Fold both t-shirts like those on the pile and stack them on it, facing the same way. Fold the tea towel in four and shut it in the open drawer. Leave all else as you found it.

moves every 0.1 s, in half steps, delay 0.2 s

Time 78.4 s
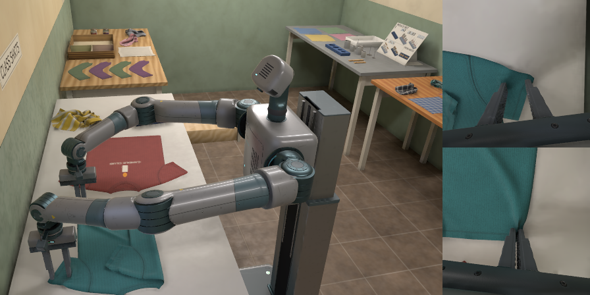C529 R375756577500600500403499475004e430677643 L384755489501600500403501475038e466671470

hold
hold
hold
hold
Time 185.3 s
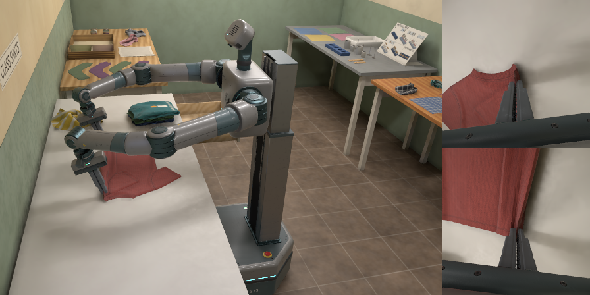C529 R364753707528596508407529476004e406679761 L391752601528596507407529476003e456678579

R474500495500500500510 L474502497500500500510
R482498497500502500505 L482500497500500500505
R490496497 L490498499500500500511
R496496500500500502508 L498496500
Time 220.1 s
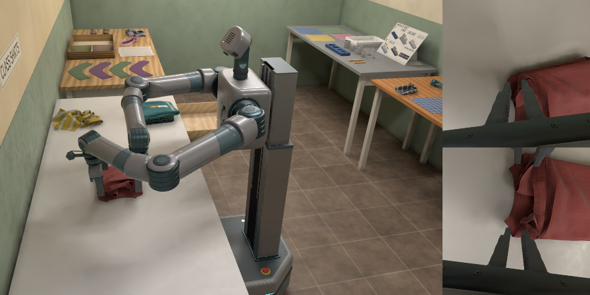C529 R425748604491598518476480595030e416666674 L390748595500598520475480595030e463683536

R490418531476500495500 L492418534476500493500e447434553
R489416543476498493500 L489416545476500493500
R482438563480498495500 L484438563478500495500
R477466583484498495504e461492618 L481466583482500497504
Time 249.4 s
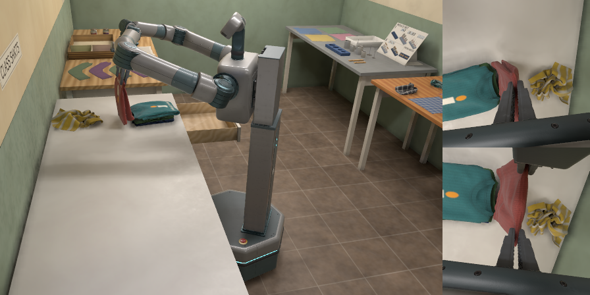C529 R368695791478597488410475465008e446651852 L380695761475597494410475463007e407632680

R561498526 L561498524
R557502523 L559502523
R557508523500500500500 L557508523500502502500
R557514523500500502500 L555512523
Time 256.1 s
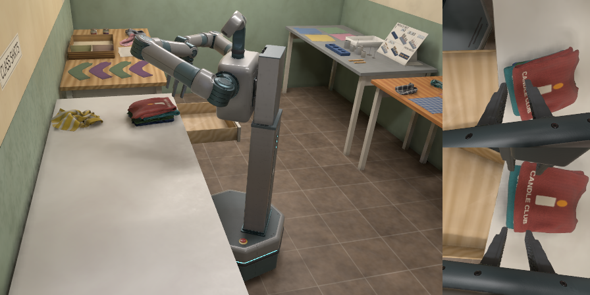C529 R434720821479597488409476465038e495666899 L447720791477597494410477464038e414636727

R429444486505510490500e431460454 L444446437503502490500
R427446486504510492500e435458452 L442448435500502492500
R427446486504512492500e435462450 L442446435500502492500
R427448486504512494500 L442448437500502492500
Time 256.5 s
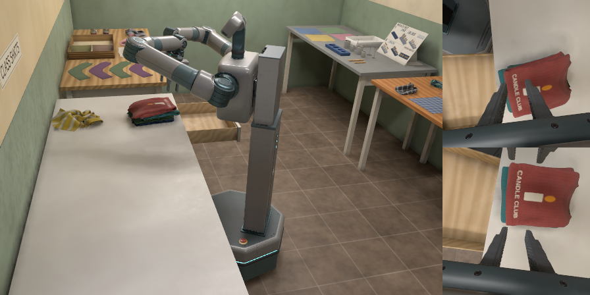C529 R426710820488599492406486468038e483659892 L440710783486599497408486464038e409635711

R429446486506510494500 L442448437500502492500
R427446486506510494500 L442448435500502492500
R427446486504510494500 L442446435500502492500
R427448484504510494500 L442446435502502492500
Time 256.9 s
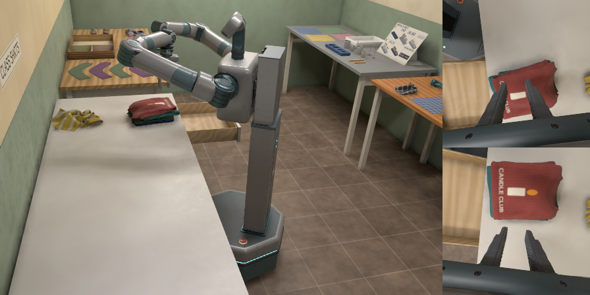C529 R413701818493600495404492474038e472652883 L430701773491600498407491465038e407634695

R429448484504510494500e448452433 L440446436500502492500
R429446486504510494500e452440427 L442446437500500492500
R433448486504510494500e456444427 L445450439500500492500
R452462491504508496500 L462464456
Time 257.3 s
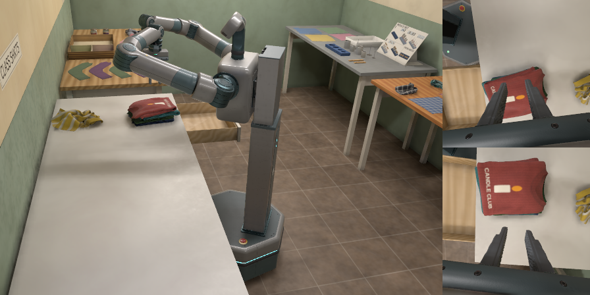C529 R401692815497600498402496479038e463646873 L419692763496600499406496467038e406634680

R474478495 L479480475
L494492492
hold
hold
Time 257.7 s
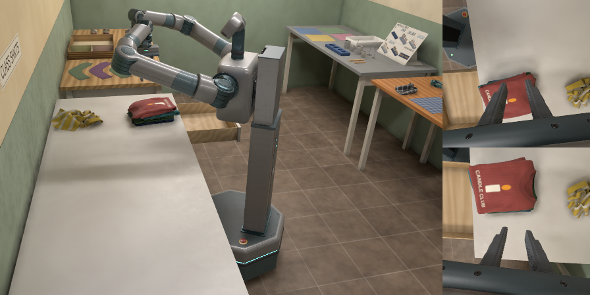C529 R392686814500600500401500484038e457639864 L412686754500600500406500467038e407634672

hold
B503501502
B511503510
B522506522
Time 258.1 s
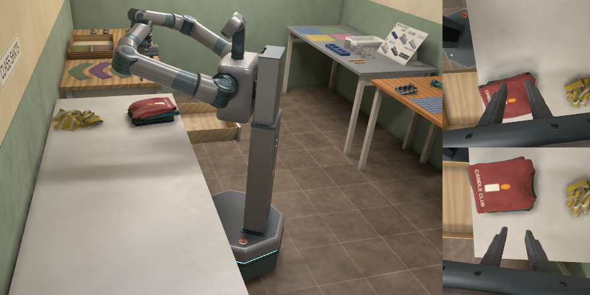C529 R391686814500600500401500484038e457639864 L412686755500600499406500467038e407634672

B532510532
B540513540
B544514544
B545514546
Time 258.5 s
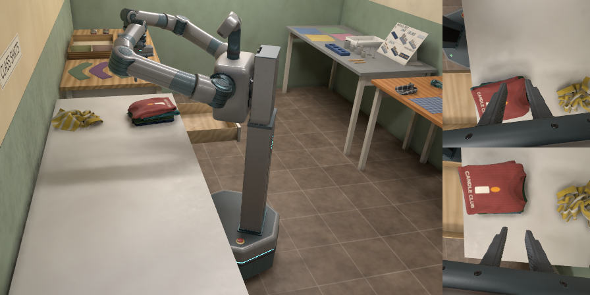C529 R379685805499600500402499478038e441639858 L403685747500600499408499461038e402634664

B542513543
B537512538
B529509530
B519506520
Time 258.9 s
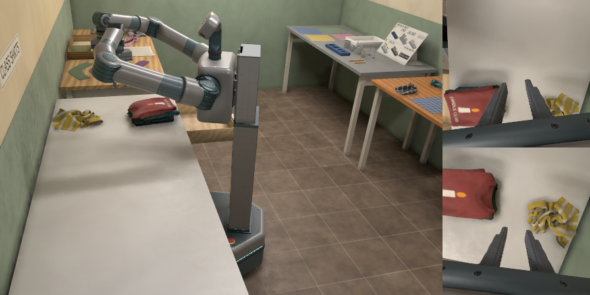C529 R350686781500600500406500465038e406639843 L382686727500600499414500449038e393634645

hold
hold
hold
hold
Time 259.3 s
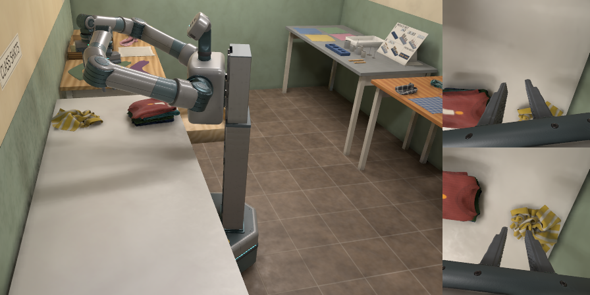C529 R338686768500600501409500459038e390638834 L373686716500600500417500444038e390633635

hold
hold
hold
hold
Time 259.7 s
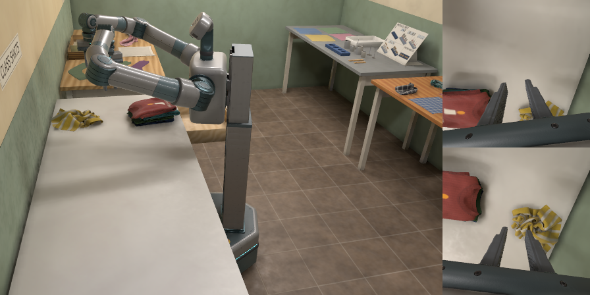C529 R340685769500600500409500460038e391639834 L375686717500600499417500444038e391634636

hold
hold
hold
hold
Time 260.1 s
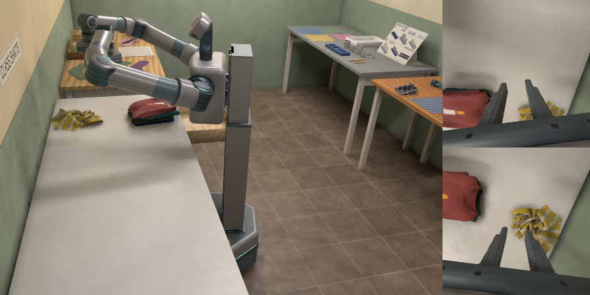C529 R340685769500600500409500460038e391639834 L374686717500600499417500444038e391634635

R496504504500506500500 L494506504502502500500
R492508508498514502500 L484512507502504502500
R483514513496520502500 L473520510504506502500
R479518515496524504503 L467524514504508504500
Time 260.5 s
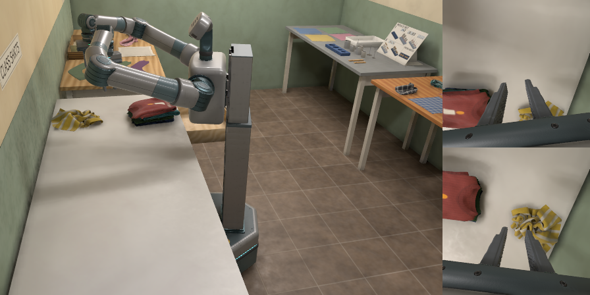C529 R339686769500600500408500460038e391639834 L374686717500600500417500444038e390634635

R477520517496528504500 L463528516506510504500
R475522519496530504500 L459532516506510504500
R473524520494534504500 L457534518508510504500
R469526522494534504500 L453536517508512504500
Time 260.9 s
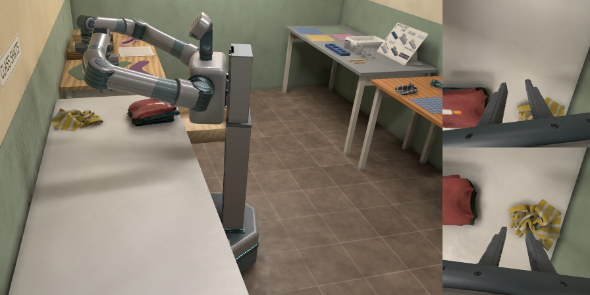C529 R336689772498600498404498472041e391641836 L369690719499600502415500448038e389637637

R467528522494536504500 L451538519508512504500
R465528522494538504500 L447540521508514504500
R465530524494542504500e500516508 L445542523510514507500
R462532526494542506503 L443544523510514507500
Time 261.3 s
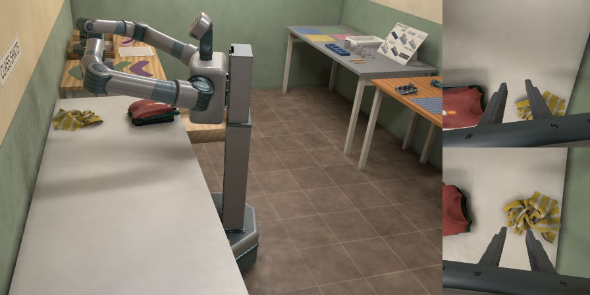C529 R330693775496600495400495492041e391644838 L361696722497600506412500453038e386643638

R462532528494544506500 L440544525510514507500
R460532528494544506500 L438546524510514507500e487538515
R458534528492546504500 L438546524510514507500
R458534528492546504500 L439548522510514507500
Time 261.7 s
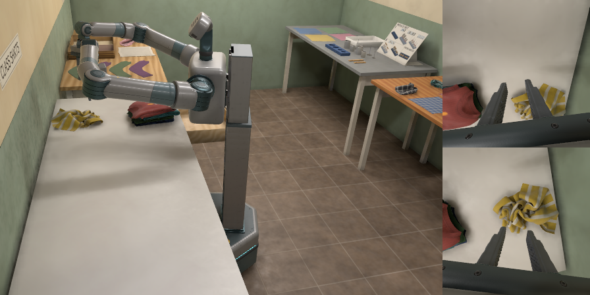C529 R324699779492599493402493516044e392647841 L351703726495599511408500461038e384650640

R460534528492546506500 L438546524510514507500
R460532528494544506503 L438546524510514507500
R460534528494544506500 L440544525510514507500
R460532528494544506500 L441544523510514507500
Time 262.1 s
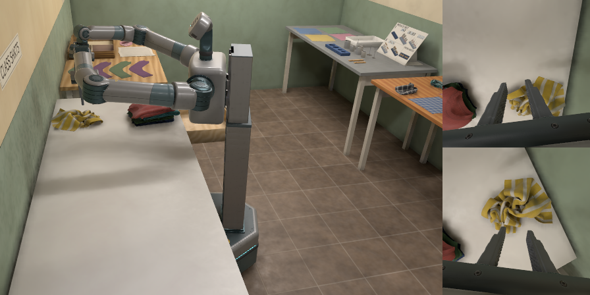C529 R317705784488599491409493542044e391650842 L340712730494598517405499469038e382656643

R460530528494542506500 L443544523510514507500
R462530526494540506500e494516496 L445542521508514506500
R465528524494538504500 L447540521508514506500
R467526522494538504503 L451538519508512506500
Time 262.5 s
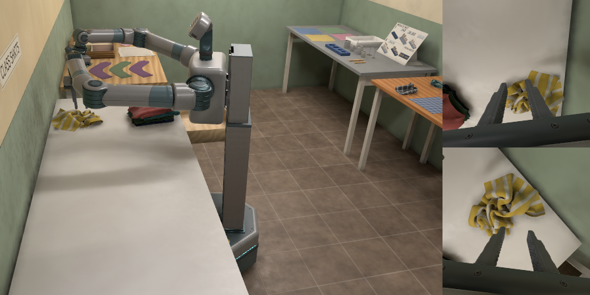C529 R310710789483598491423492563047e391654843 L330719734493597523403498477038e380663647

R471524522494536504500 L453536517508512504500
R471524520496534504500 L455534517508510504497
R473522518496530504500 L459530518508510504500
R475520517496528504500 L463528516506508504500
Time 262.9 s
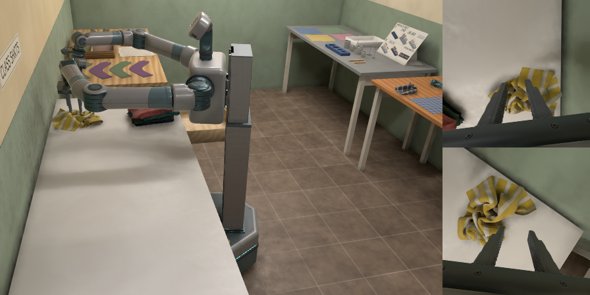C529 R304715793479597492439494579050e391656843 L321726738492596528401496484038e378669652

R479516515496526504500 L467524512506508504500
R483514515496522504500 L473520510504506504500
R489508509498514502500 L482514505
L492506504502502502500
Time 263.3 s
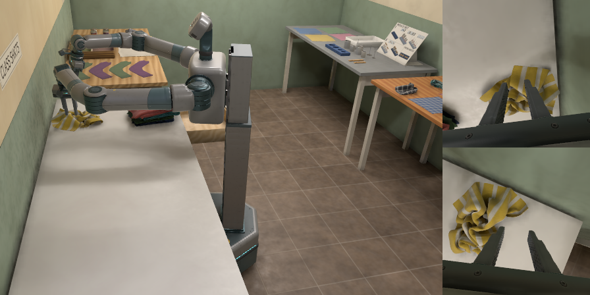C529 R299719796476597493453495588050e390659842 L314731741492595532401495489035e378674657

Le500500508
R502498498
hold
hold
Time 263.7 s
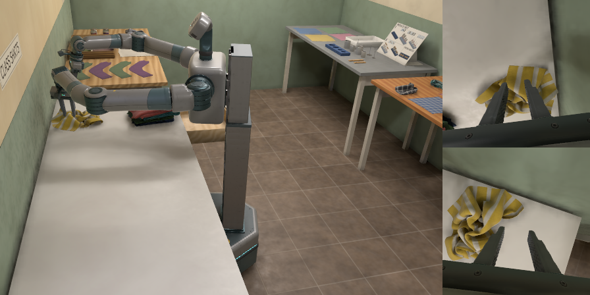C529 R297721798475597493459496591050e390660842 L311734742492594533401494491035e377675659

hold
L502496498
R502496496
hold
L502496498
hold
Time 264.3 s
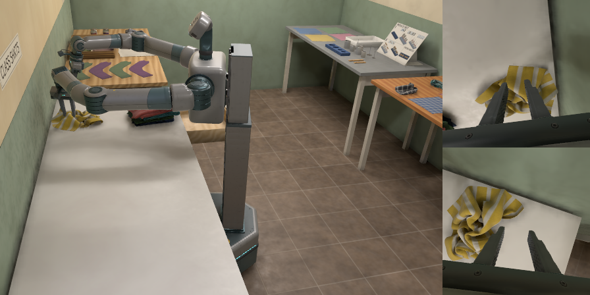C529 R297721798475597493459496591050e390660842 L311733742492594533401494491035e377675659

hold
R498508498500508502497 L502506500498504500500
R490522495498514504495 L500514502496508500500
R484536493498522506500 L498524504494510498500
R476544493498526508496 L496530506492512498500
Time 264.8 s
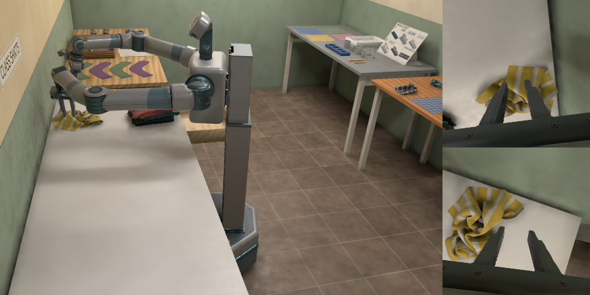C529 R297721797475597493459496591050e389660842 L311733742492594533401494491035e377674659

R472550492496530508500 L496536508492514498500
R470556492496534508496e488530473 L495538510490516497500
R470558492495536510500 L493540510490518497500
R470558492495536510497 L494540508490518497500
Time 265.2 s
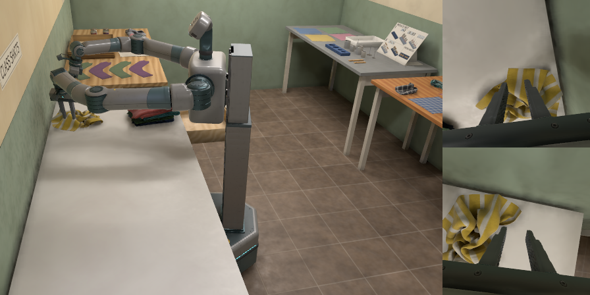C529 R293728796471596496473496596041e388664840 L310738743495595530400495499035e377676665

R472556492495534510500 L494540508490516497500
R474552493496530508500 L496536508490514497500
R478544493498526508500 L498532506492512498500
R482536495498522506500 L498524504494510498500
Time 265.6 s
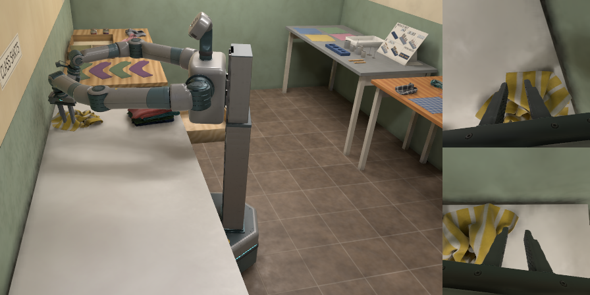C529 R288738796466594500494498600034e386669836 L309745745500597525400498509035e377679675

R488522493498514506500 L500516500496508500500
hold
R500502498500504502500
hold
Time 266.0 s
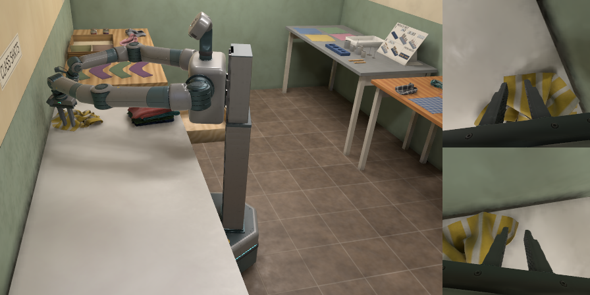C529 R284745795463593503507500600034e385673833 L308750746503598521401500515035e377680684

hold
hold
hold
hold
hold
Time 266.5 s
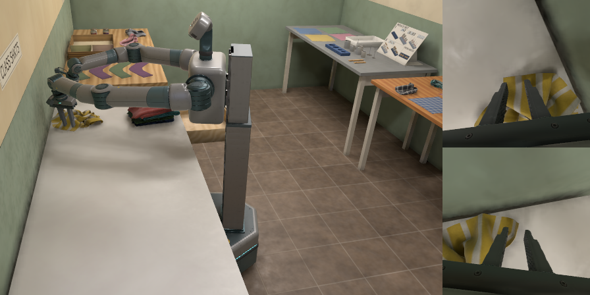C529 R284746795462593503509500600034e385673832 L308751746503598520401500516035e377681685

hold
R498508500 L506504498
R492520500 L506512500
R488530501500498500500 L504518500
R488534499 L504518502
R488534501 L504518502
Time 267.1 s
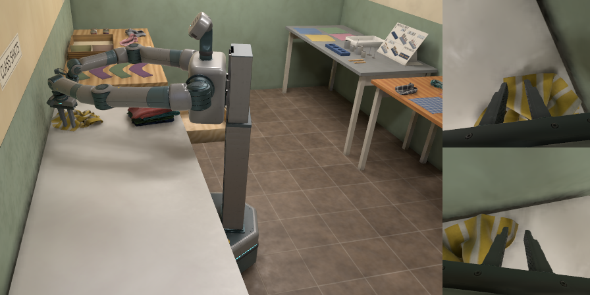C529 R283748795462593503509500600034e384674832 L308752746503598520401500516035e377681685

R490532499 L504516502500498498500
R492520500 L504512500
hold
hold
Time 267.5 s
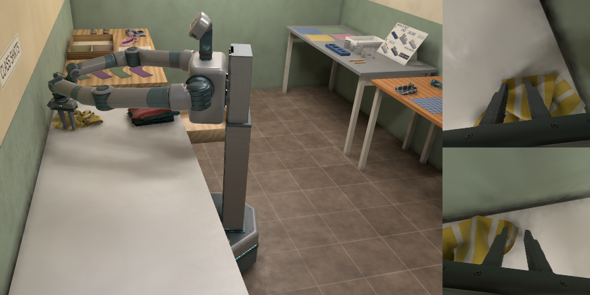C529 R280754795462593503508500600034e383678829 L308755747504598520401500516035e378683687

R502498498502500500490
hold
hold
R504496500500500500500
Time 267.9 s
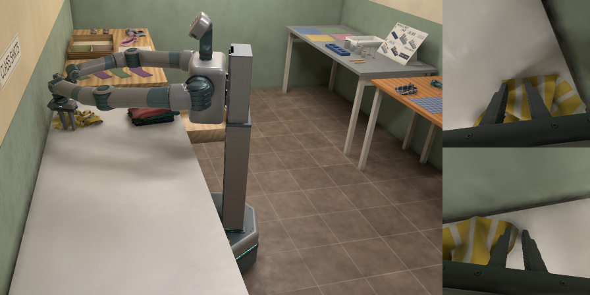C529 R280755795462593503508500600024e383679827 L308756747504598520401501515035e378684688

R504496500500500500492
hold
hold
R502496498500500500493
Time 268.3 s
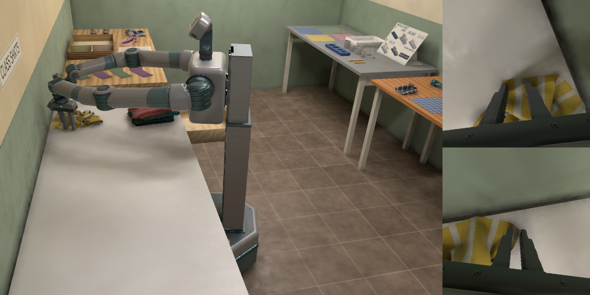C529 R280755795463593503508500600016e383679827 L308756747504598520401501515035e378684688

hold
hold
hold
R504498498500500500495
hold
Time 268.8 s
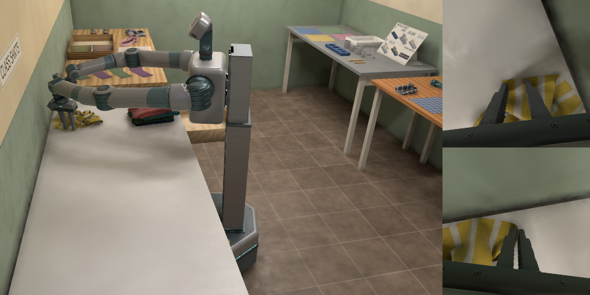C529 R280755795463593503508500600008e383679827 L308756747504598520401501515035e378684688

hold
hold
hold
R502496498
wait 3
L504500496
L504502498
hold
L504504498
hold
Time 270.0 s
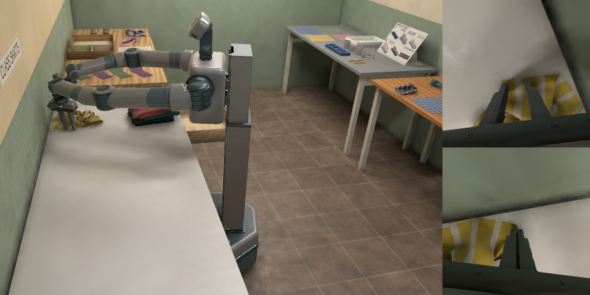C529 R280755795463593503508500600002e383679827 L308756747504598520401501515035e378684688

hold
hold
L506504496500500500496
hold
hold
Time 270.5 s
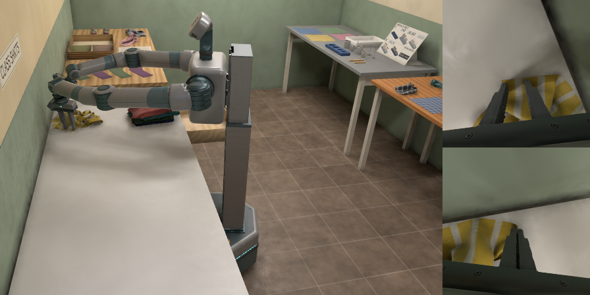C529 R280755795463593503508500600002e383679827 L308756747504598520401500515035e378684689

hold
L504504498500500500496
hold
L504504498500500500496
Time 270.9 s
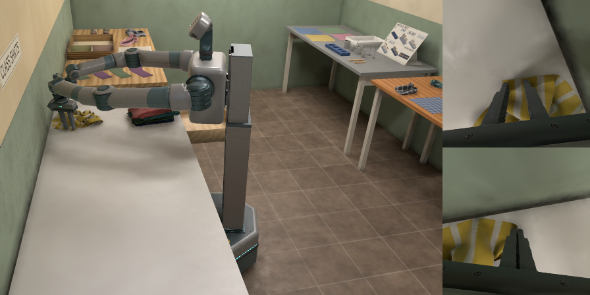C529 R280755795463593503508500600002e383679827 L308756747503598520401500515028e378684688

hold
L506504496500500500495
R502498498
L504504496502500500497
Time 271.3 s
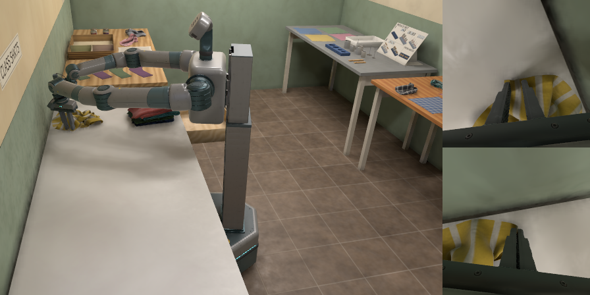C529 R280755795463593503508500600002e383679827 L308756747503598520401500515019e378684688

hold
L504504498500500500495
hold
L504504498500500500497
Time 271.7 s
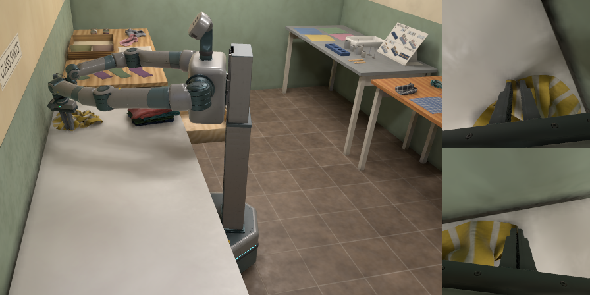C529 R280755795463593503508500600002e383679827 L308756747503598521401500516011e378684687

hold
L506506498500500500497
hold
L504504496
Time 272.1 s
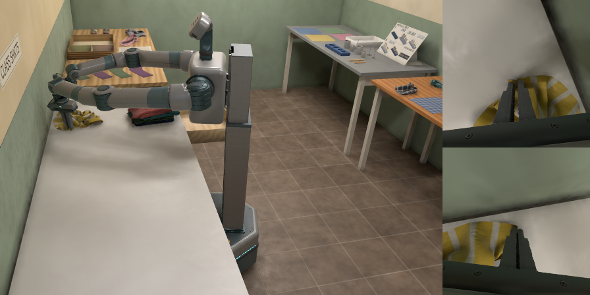C529 R280755795463593503508500600002e383679827 L308756747504598521401500516002e378684688

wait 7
L504506498
hold
hold
L506504496
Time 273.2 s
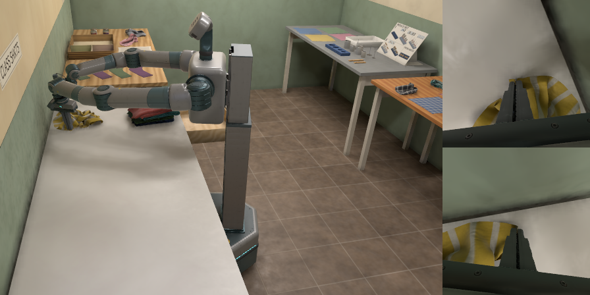C529 R280755795463593503508500600002e383679827 L308756747504598521401500516002e378684688

hold
hold
hold
L504506498
hold
